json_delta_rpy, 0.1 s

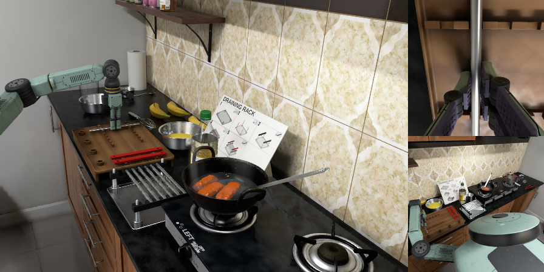R 758 237 65, 1 1 -100, 2 -100 -1, 11. Base. Camera 364 -1334 699, 43 81 -39, 89 -46 4

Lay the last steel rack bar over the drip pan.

{"arm": {"grip": 0.05}}
